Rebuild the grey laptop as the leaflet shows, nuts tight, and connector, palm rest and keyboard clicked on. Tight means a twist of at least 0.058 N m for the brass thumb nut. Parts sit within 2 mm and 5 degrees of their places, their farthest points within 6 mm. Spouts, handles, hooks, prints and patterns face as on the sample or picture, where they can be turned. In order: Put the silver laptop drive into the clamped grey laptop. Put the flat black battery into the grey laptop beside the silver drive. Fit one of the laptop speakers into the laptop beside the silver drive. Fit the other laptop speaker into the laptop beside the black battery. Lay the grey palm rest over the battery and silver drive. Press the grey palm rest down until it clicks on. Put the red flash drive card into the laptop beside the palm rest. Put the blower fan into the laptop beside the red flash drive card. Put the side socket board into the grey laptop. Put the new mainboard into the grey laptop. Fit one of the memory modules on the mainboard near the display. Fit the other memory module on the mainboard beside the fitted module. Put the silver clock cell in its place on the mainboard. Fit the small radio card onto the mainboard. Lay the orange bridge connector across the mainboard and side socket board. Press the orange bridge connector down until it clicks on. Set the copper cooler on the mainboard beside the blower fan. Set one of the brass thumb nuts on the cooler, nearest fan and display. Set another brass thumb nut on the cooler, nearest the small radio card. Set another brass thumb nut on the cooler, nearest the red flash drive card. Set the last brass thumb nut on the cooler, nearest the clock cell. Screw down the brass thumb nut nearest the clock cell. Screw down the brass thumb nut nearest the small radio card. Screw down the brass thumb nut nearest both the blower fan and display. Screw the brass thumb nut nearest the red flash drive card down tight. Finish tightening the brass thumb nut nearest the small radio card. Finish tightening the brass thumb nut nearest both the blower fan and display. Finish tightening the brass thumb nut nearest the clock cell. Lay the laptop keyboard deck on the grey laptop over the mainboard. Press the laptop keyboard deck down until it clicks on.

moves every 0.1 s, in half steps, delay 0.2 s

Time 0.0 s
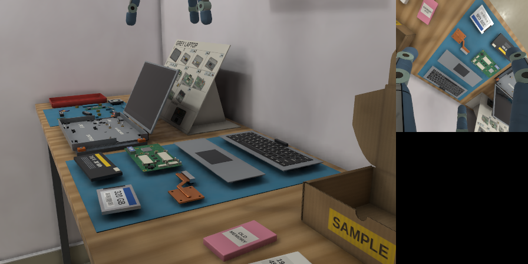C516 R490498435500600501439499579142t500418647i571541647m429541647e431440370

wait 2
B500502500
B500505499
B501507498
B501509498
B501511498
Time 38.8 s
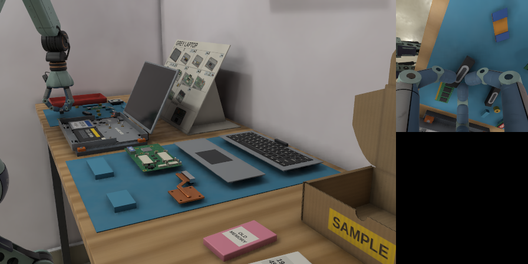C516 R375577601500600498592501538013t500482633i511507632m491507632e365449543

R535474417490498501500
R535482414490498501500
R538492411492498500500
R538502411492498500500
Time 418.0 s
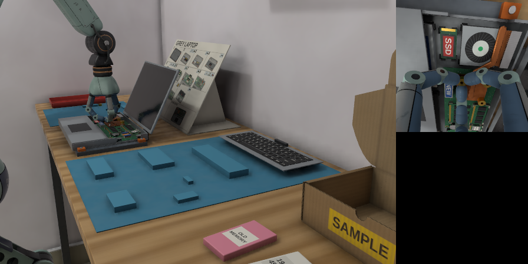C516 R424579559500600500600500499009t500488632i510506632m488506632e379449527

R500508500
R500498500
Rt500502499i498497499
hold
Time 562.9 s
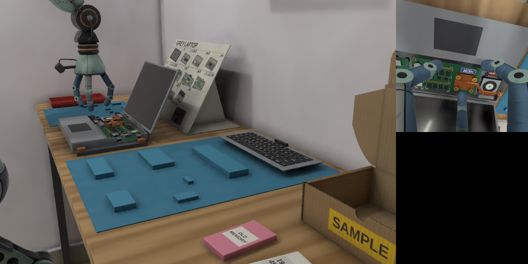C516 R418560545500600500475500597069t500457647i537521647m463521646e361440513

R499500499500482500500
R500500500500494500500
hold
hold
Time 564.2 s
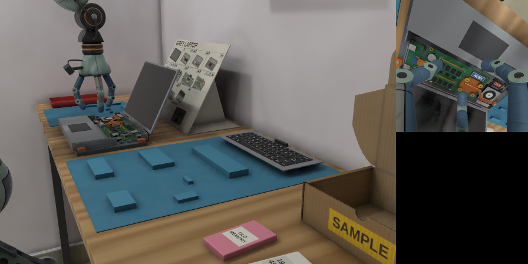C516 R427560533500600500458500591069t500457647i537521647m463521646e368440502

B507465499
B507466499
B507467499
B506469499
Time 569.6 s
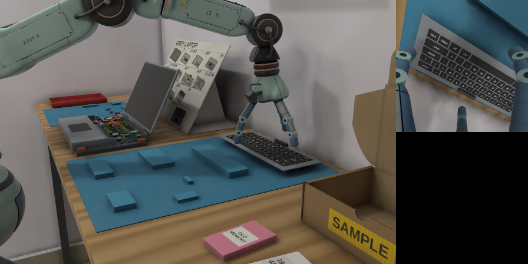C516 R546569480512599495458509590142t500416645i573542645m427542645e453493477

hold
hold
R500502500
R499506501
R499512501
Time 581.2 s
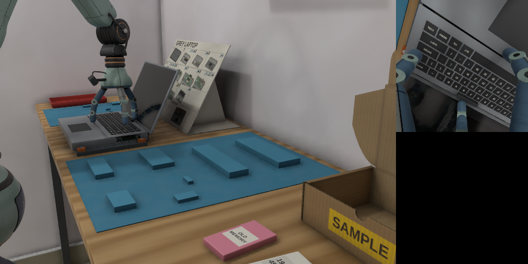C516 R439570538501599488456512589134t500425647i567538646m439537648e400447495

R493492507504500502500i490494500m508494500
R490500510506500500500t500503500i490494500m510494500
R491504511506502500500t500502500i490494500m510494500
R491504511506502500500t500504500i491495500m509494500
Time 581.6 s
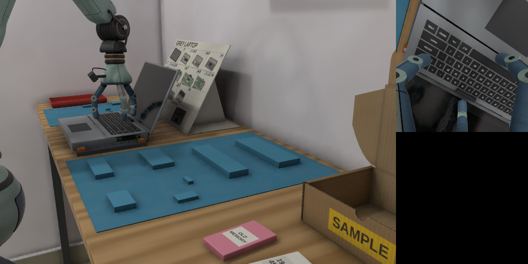C516 R438568540501599490456510589108t500439647i554531647m446532647e399447494

R490504510506500500500t500507500i496497500m504497500
R490504510506500500500t500508500i497498500m503498500
R491504511506500500500t500498500i497498500m503498500
R491504511506500500500t500501500i490494499m510494499
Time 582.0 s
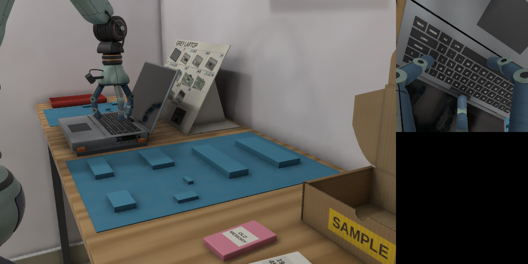C516 R435569542501600494457506590090t500445647i545526647m455526647e398446494

R490504510506500500500t500502500i499500500m501500500
R490504510506502500500i502501500m498501500
R493504510506502500500t500503499
R494504508
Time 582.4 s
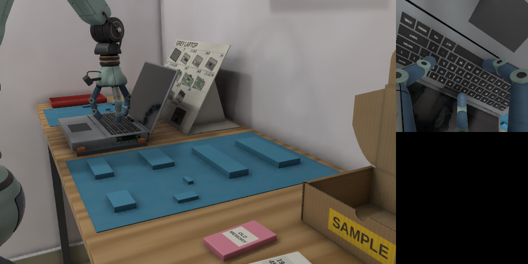C516 R433569544501600498457502590080t500447647i540523646m460523647e397446494

Rt500501500i501501500
hold
hold
R498502504
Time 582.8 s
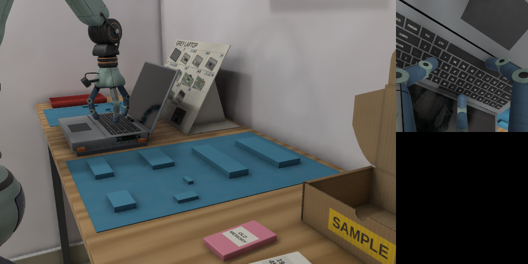C516 R432570546501600500458500591084t500450647i543525646m457525647e397446494

R494502511
R489502521
R489502526
R486502529
R486502529
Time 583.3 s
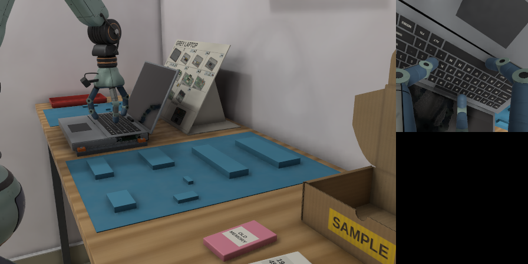C516 R431570549501600500458501591084t500450647i543525646m457525647e398447496

R486504529
R486504529
R488502531
R488502528
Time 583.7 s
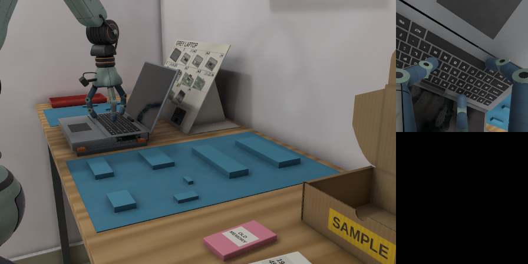C516 R428571556501600500458501591084t500450647i543525646m457525647e398448500

R489502521
R492502515
R497500508
R500500503
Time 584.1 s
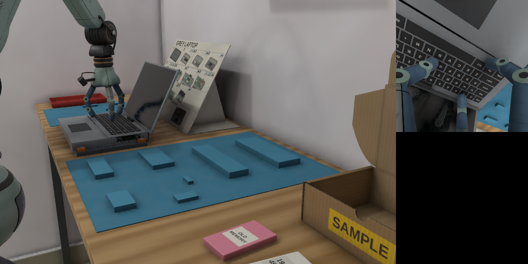C516 R425571561500600500458501591084t500450647i543525646m457525647e398450503

hold
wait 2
R500502500
R500504500
R500504500
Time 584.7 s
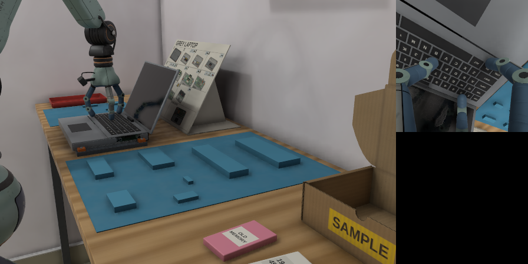C516 R425572562500600500458500591084t500450647i543525646m457525647e398450503

R500504500
R500504500
R499504499
R500504497m499501500
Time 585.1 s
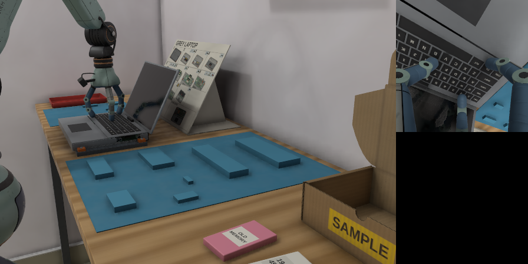C516 R425572562501600500458500591083t500450647i543525646m457525646e398450503

hold
R500504497
R502504496
Rm500499501
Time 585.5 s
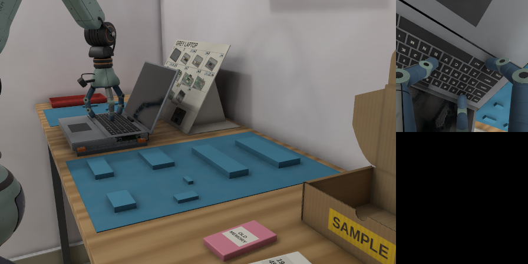C516 R425572561501600500458500591084t500450647i543525646m456526646e398450503

R503502497
hold
R501504499m500497501
hold
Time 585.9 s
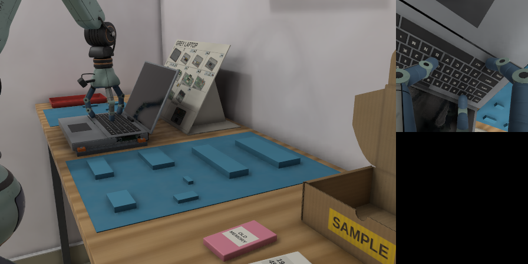C516 R425572561501600501458500591085t500450647i543525646m457527647e398450503

R500504497m500496501
hold
hold
Rm501495500
R501506499
Rm501494500
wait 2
R503506497
hold
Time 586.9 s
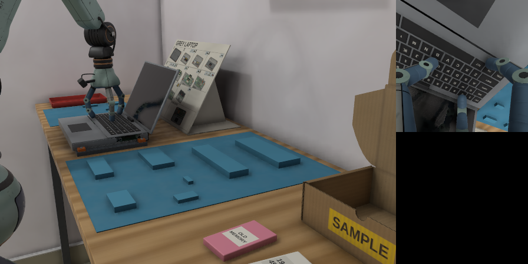C516 R426572561501600501457500591084t500450647i543525646m456525646e398450503

R503506497
R503506497
R503506497
R503506497m501497501
R506506497
hold
Rt500500499
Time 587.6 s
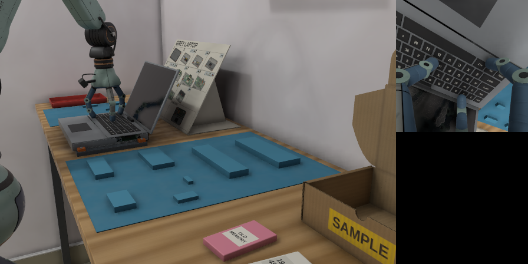C516 R426572560501600501457500591084t500450647i543525646m457524646e398450503

hold
hold
R500500497
R502496496t500500501
R506494489
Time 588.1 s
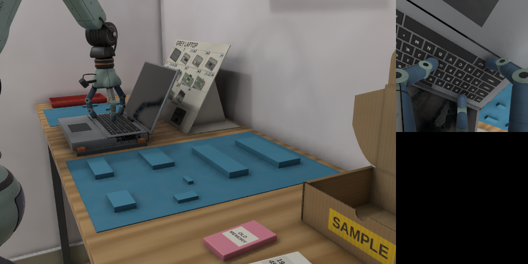C516 R427572560501600501457500590083t500450646i543525646m457524647e398450502

R508494482m500499500
R509496475m500502500
R511498471m500503499
R511502468
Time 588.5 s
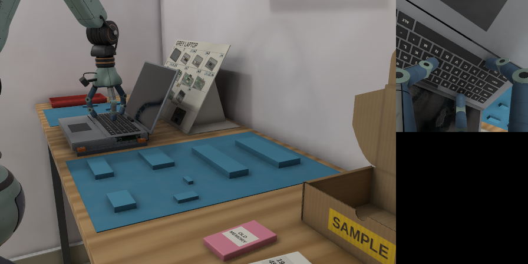C516 R428571557501600500458500591083t500450647i543525646m457522647e398449500

R512502469
R514500468
R511500471
R509502475
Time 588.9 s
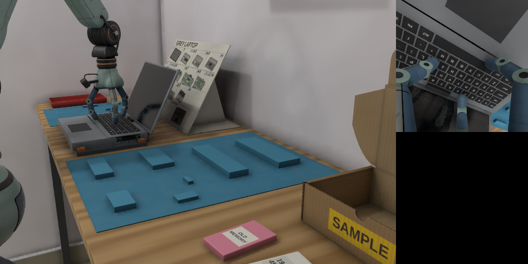C516 R431571550500600500458500591083t500450647i543525646m457525646e398447496

R506500483
R503500492
hold
R500500500499500501500
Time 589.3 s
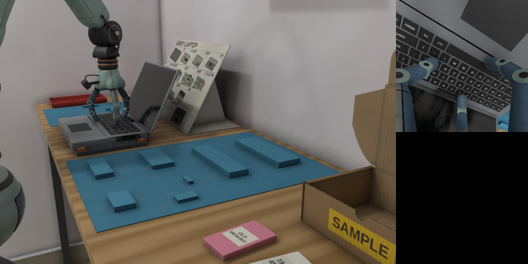C516 R432571546500600500458500591083t500450647i543525646m457525646e398446494

hold
hold
hold
R500504500
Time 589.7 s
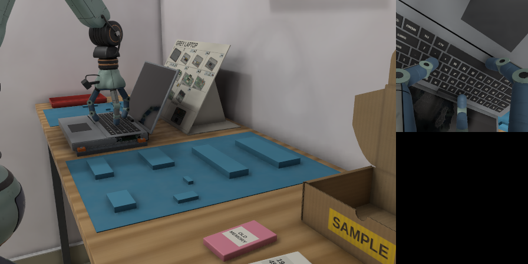C516 R432571546500600499458500591083t500450647i543525646m457525646e398447495

R500508500
R500508500
R500508500
R500508500m499501501
hold
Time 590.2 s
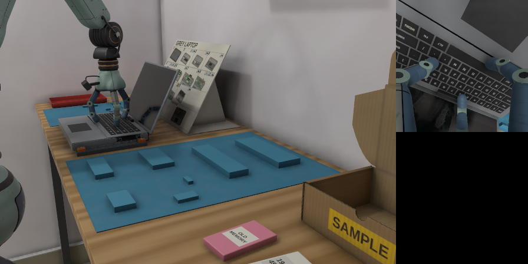C516 R432572546500600500458500591083t500450647i543525646m457524646e398447495

hold
R501508499m498501502
hold
R501508499m497501502
R503508497
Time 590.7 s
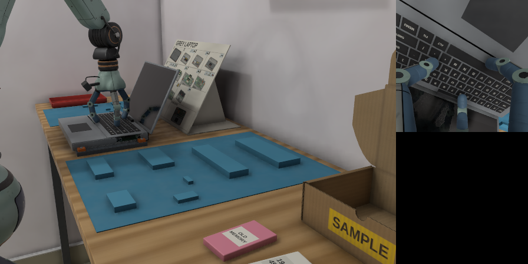C516 R433572546501600501458500591083t500450647i543525646m458525646e398447495

hold
R503508497m495500501
hold
Rm494499501
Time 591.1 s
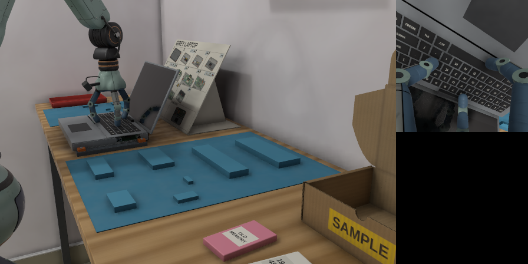C516 R433572545501600501458500591083t500450647i543525646m459526646e398447495

R504508499m493499501
hold
Rm491498501
R501508499
Rm490498502
Rm489497502
R501510499
Rm488497501
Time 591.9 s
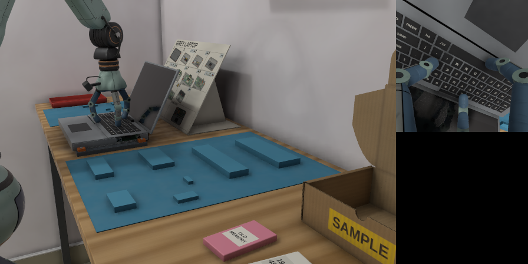C516 R433572545501600501457500590083t500450647i543525646m460527646e399447495

Rm488497501
R504510499
Rm487496501
R503510497
R504510496
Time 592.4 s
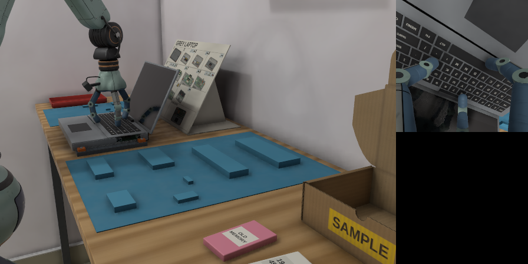C516 R433572545501600501457499590083t500450647i543525646m458526647e399447495

Rm488496500
R504512496m487496500
R506510495
Rm487495500
R507510496
R507512496m488493500
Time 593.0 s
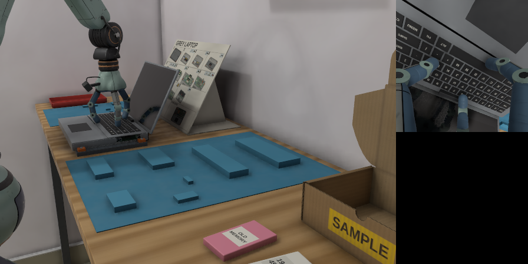C516 R433572545501600501457499590084t500450647i543525646m457528647e398447494

R507510496
Rm487491500
hold
Rt500499499m487490500
Rt500498499m487489500
hold
Rt500500501m487488500
R507512496
R504514496m487487500
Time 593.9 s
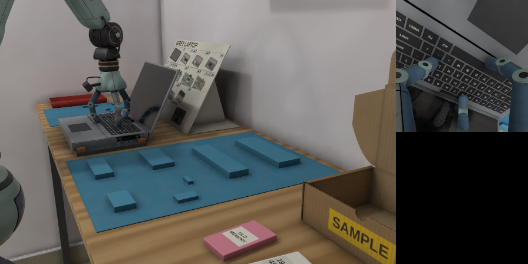C516 R433572544501600501456499590085t500449646i543525646m457528646e398447494

R503514497t500501500
R503514497m487486500
R503516497
Rm487486500
hold
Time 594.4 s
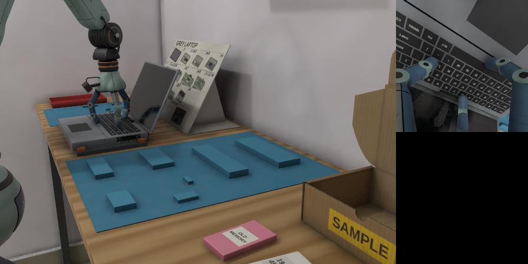C516 R433573545501600501456499590085t500449647i543525646m456527646e398447494

Rt500502500m488486500
Rm488485500
hold
Rt500503500
Ri501501501
Rm488484501
Rt500504500
R504512496i502501500m489484500
R504506496
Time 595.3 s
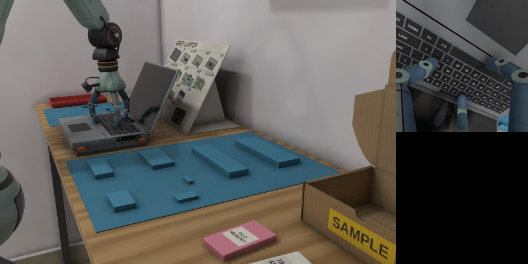C516 R433573545501600502456499590084t500451647i543524647m456526647e398447494

R503494492t500499500i501500500
R500480489t500489500i508504500m481492499
R494464484t500482500i513507500m474502497
R484452477m480510497
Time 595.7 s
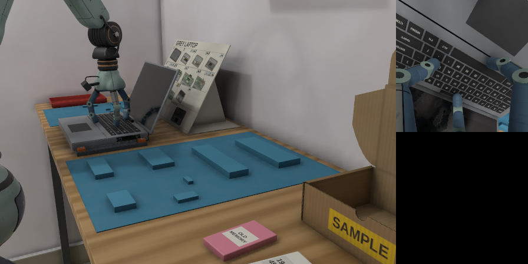C516 R433570543500600500457500590088t500449647i546526647m448513647e397446493

R477444467m500514500
R474446464m509512501
R477450467m510508501
R481458471m507506500
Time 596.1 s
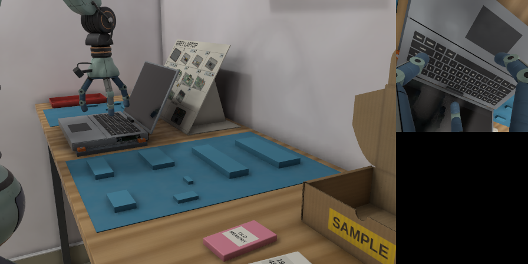C516 R428559537500600500458500591117t500435647i557532647m437527646e389441482

R487472480
R492484488
R496494496
hold
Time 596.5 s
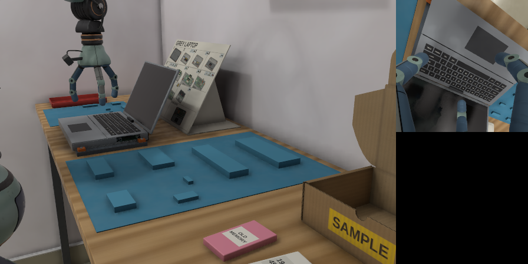C516 R425552532500600500458500591115t500434647i557532647m443533646e383439475

hold
hold
hold
hold
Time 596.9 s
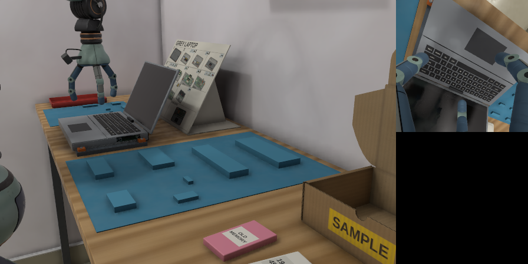C516 R425552532500600499458500591115t500434647i557532647m444533646e383439475

hold
hold
hold
hold
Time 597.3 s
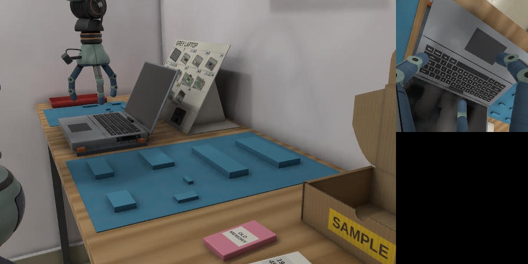C516 R425552532500600499458500591115t500434647i557532647m444533646e383439475

done
